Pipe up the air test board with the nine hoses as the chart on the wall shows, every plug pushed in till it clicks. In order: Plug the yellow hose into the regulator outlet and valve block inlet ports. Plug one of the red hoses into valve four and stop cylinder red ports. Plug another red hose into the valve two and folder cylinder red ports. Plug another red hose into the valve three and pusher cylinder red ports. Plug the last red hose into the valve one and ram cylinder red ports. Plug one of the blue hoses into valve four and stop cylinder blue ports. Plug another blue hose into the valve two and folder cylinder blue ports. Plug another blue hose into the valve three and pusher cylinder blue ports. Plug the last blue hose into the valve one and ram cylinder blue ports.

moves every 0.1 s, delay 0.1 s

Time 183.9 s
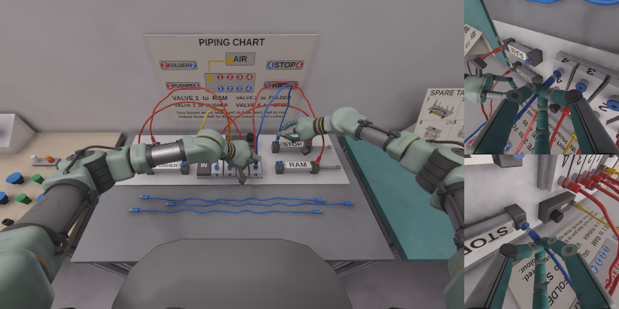C550 R546638393437563545447423535000t500496643i508501647m493501648e604579303 L516638361563568538448573455000t500504643i507499648m493498647e414592312 E500550

R497502499496500494500 L500503500496500507500
R498501499492500488500i463482465 L501501499493501514500
R498500499489500484500 L501500499490501519500
R498500499487500482500 L501501499489501522500
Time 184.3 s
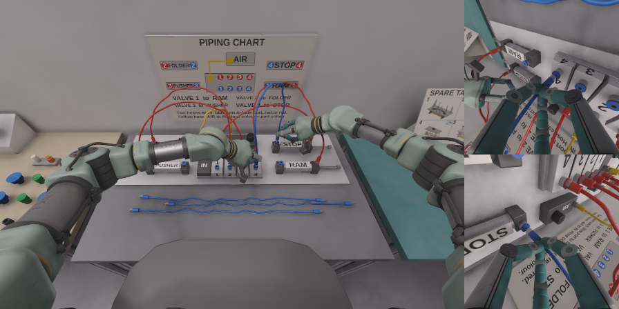C550 R545639394441570542442428539000t500496642i507501647m493501648e601575307 L517639362557575534442566453000t500503643i507498648m493497647e420586317 E500550

R499501499486500482500e473471524 L501501499488501523500
R499501498486500481500 L501501499488501523500
R499501498486500481500 L501502498488501523500
R499502498487500481500 L501502498489501522500
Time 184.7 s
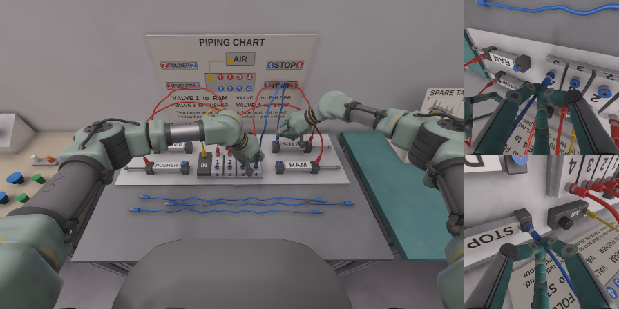C550 R545639394454583532432444547000t500497642i507502647m493501648e596567312 L517639362540588525429547447000t500503643i507498648m493497647e429577322 E500550

R499502498487500481500 L500503498492501516500
R499503498487500482500
R499503498490500486500
hold
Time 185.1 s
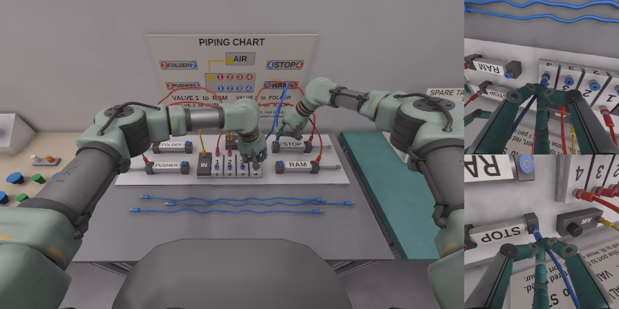C550 R545639394471594519423465553000t500497642i507502647m493502648e584561319 L517639362523596516422528445000t500503643i506497648m493497647e440570324 E500550

hold
L499503498
hold
hold
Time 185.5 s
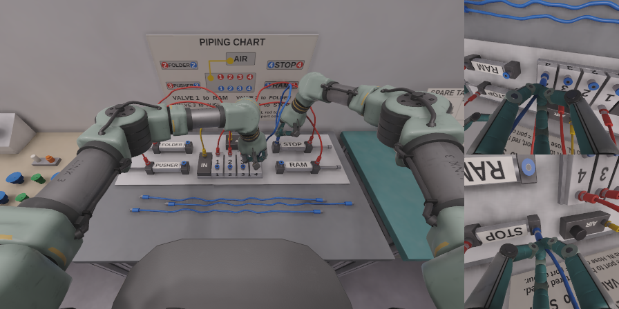C550 R545639394477596515421473555000t500497642i507502647m493502648e580560321 L517639362522596516421527444000t500503643i506497648m493497647e441570324 E500550

R500502497
hold
hold
hold
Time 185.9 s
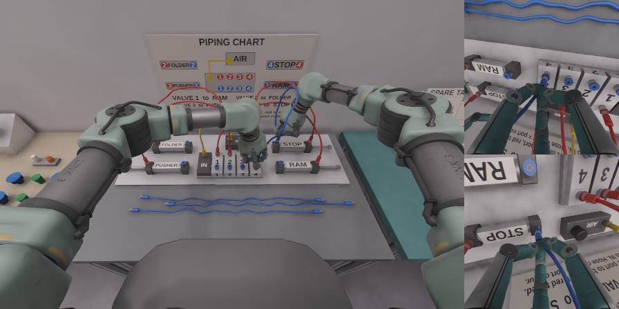C550 R545639393478596515421473555000t500497642i507501647m493501648e580560321 L517639361522596516421527444000t500503643i506497648m493497647e441570324 E500550

hold
hold
hold
L497504499
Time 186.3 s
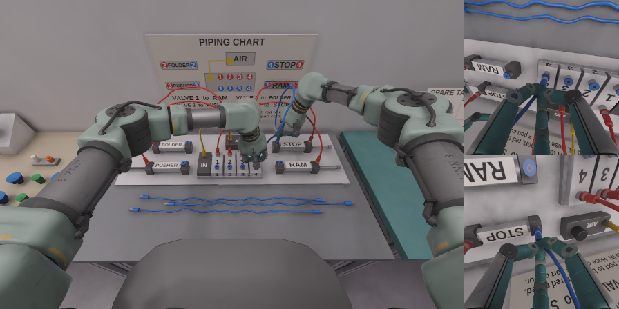C550 R545639393478596515421473555000t500497642i507501647m493501648e580560321 L517639361522596516421527445000t500503643i506497648m493497647e441570324 E500550

L497506500
R499503498 L496508500
R498505499 L497510500
R498507499 L497513499
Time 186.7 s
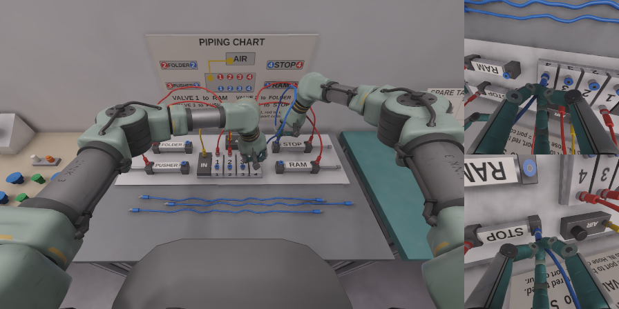C550 R545639394478596515421473555000t500497642i508501647m493501648e579561321 L517639362522596516421527445000t500502643i506497648m493497647e440570324 E500550

R499510499 L497515498t500481487i464520467m534519468
R500512498 L497517498t500485490i468517473m531517474
R500514497 L497518497t500488493i472515478m526515479
R501515497t500518487i464483466m537482465 L497515499t500492496i476513483m522513484
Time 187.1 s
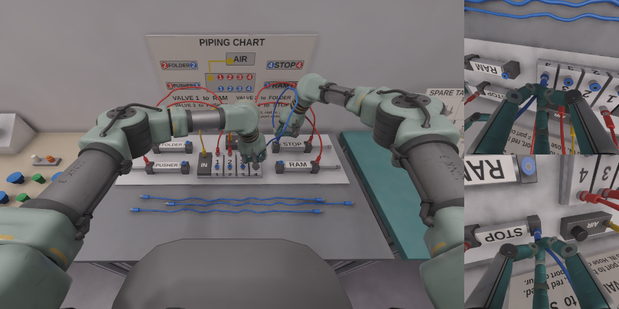C550 R544640394478596515421473555000t500497642i508501647m493501648e578562322 L517641362523596516421528445000t500502643i506497648m493496647e441572325 E500550

R501517498t500515490i467485472m534484471 Lt500496498i481510488m517510489
R502518498t500511493i471487478m530486477 Lt500499500i486507492m512507493
Rt500507496i476490483m525488482 Lt500501501i489506494m509506495
Rt500503498i481492488m520491487
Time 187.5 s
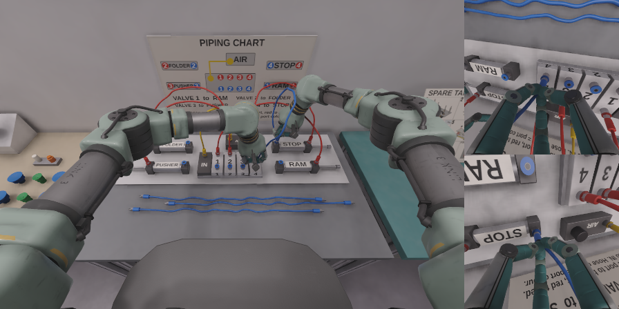C550 R544641396477596516421472555000t500497642i508501647m493501648e578563323 L518641363523596517422529445000t500503643i507496648m493495648e441573326 E500550

R501514497t500501500i483494491m517493490
Rt500500501i486495493m515494492
Rt500498502i489497495m512496494
Rt500499501i488496494m513495493
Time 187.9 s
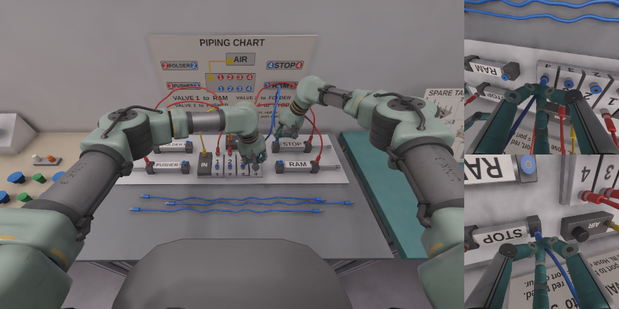C550 R545641396477596516421472555000t500495643i508501647m492502648e578564323 L517641363523596516422529445000t500504644i507496648m493495648e441573326 E500550

Rt500501500i486495493m514494492
Rm516493491
Rt500502499i484494492m517493491
Rt500503499i483493491m518492490
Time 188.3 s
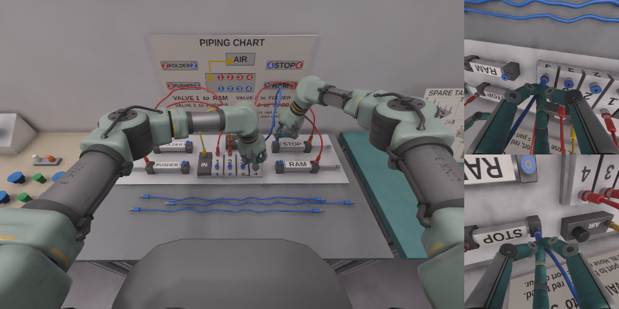C550 R545641396477596516421472555000t500495643i508502647m492502648e577564323 L517641363523596516422528445000t500504644i507496648m493495648e441573326 E500550

R501511497t500504498i482493490m519492489 L497512499
R501506497i481492489m520491488 L498506499
R501500496t500505497i480491488m521490487 L500501499
R501497496t500506496i479491487m522490486 L500497499
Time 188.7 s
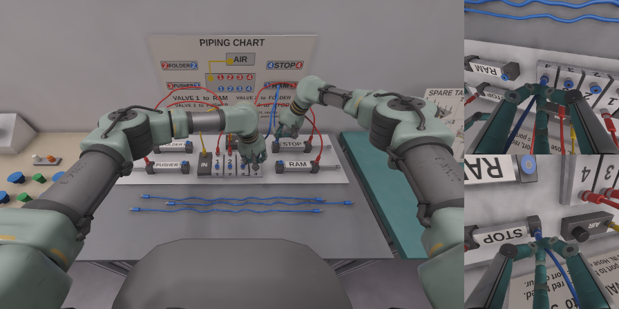C550 R545641395478596516421473555000t500495643i508502647m492502648e578563322 L517641363523596516422528445000t500505644i507496648m493495648e441572325 E500550

R501496496t500506497i480491488m521490487 L500496498t500500499
Rt500501499i487496492m513495491 L499497498t500503500i494502496m505502496
Rt500493502i499502497m501502497 Lt500507502i501497498m499498498
Rt500489504i505506499m495506499 Lt500509503i505494499m495496499
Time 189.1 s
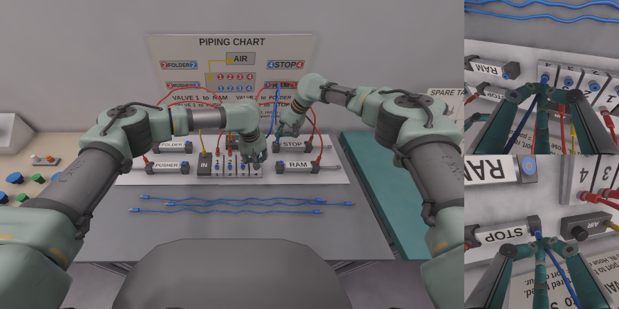C550 R545640393478596515421474555000t500495643i508502647m492502648e579561320 L517640361522596515421527444000t500506644i508498648m492497648e441570324 E500550

Rt500489504i506507500m494506499 Lt500507502i505494499m496495499
Rt500494502i505506501m495506500 Li504494500m496496500
Lm498498500
Ri501500500m499501500 Li501500500
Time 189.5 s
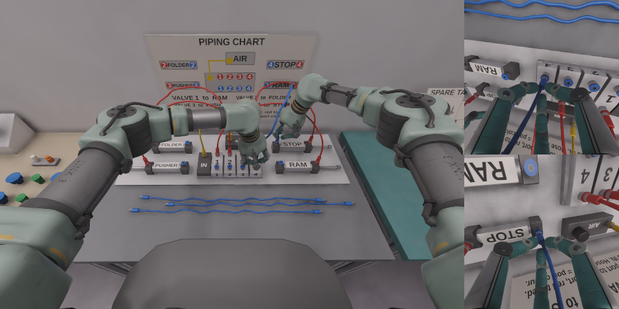C550 R545640393478597514421474555015t500484647i514508647m486508646e579561320 L517640361522596515421526444014t500515647i513492646m487492646e441570324 E500550

Rt500497500i502501500m498501500 Lt500504500i502499500m498499500
R501497497 L498498497
R502496496t500498500 L496497496t500503500i502499500
R505495494 L493496494
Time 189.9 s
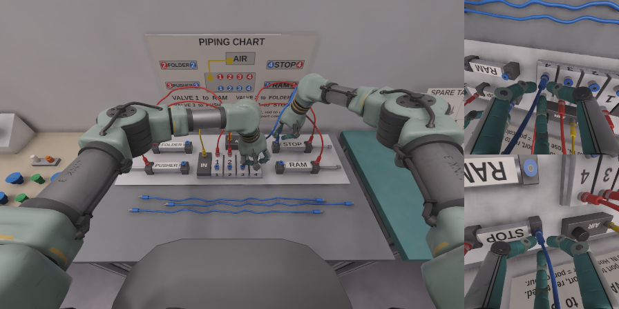C550 R545640393478597514421474555020t500482647i516509647m485509646e580561320 L517640361522596515421526444019t500518647i515491646m485491646e441570324 E500550

R509493491e508494498 L489494492e490494501
R515488487 L484488488
R519482481 L480482483500500501500
R521476468500499498500 L477476475499501502500
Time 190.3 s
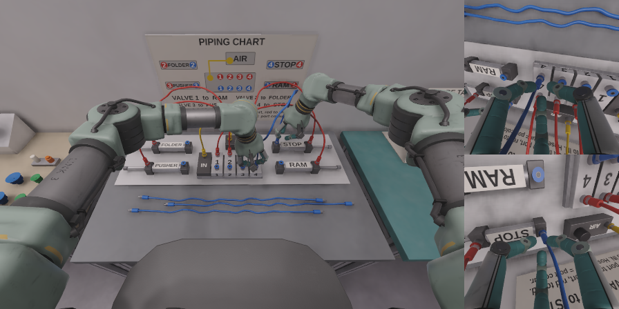C551 R549637389478597515421474555021t500482647i516509647m484509646e586557318 L513637357521596515421526444021t500519647i516491646m484491647e435567324 E500550

R520474454499498495500 L478475468498503505500
R513479441497495491500 L484481463497506509500
R506487433495492486500e522467485 L488488462496508514500
R501495430494490484500 L485495463495509516500
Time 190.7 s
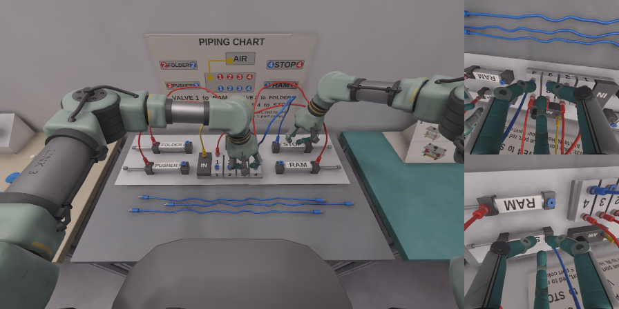C550 R555630373486598512416482552021t500482647i516509647m484509646e600547311 L507630347514598512417519448021t500519647i516491646m484491647e431559325 E500550

R499498430494490482500 L475498466494510517500
R498499430494490482500 L459498470494510517500
R498499432494490482500e497485500 L446498475494510517500
R499499437494490483500e494492503 L437499480494510518500
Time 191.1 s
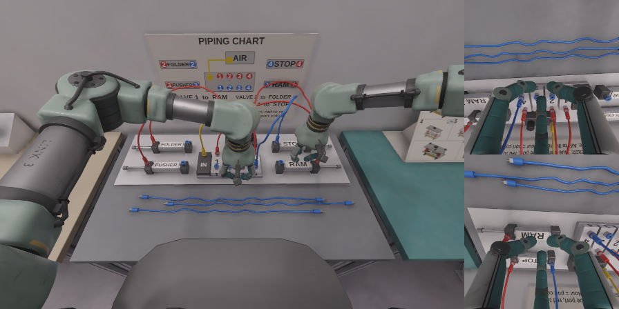C550 R555630350504600505409502542021t500482647i516509647m484509646e601537308 L495629337496600506410499457021t500519647i516491646m484491647e430552325 E500550

R500499445494490483500e488494507 L434499483494510517500
R501499456494491483500e485498510 L433499485495510517500
R501500466494490482500e479502514 L433500486495510517500
R501501472494491483500e476502515 L433501486495510517500
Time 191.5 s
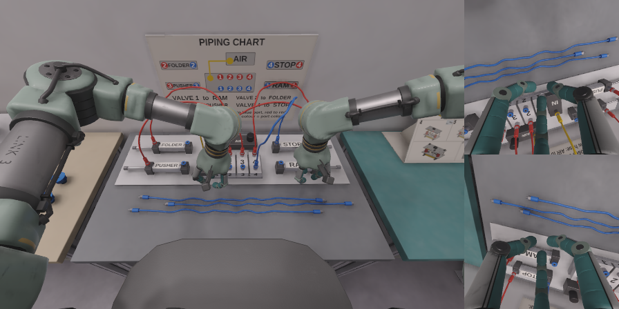C550 R556630334523597501408522531021t500482647i516509647m484509646e598536311 L473630332477597501407479469021t500519647i516491646m484491647e421548324 E500550

R501503476494490483500e474505516 L433503486494510517500
R502507477495491483500e474510516 L433508486494509517500
R502513479495491483500e472517517 L435513486495509517500
R502520480495491484500e470526517 L437520487495509517500
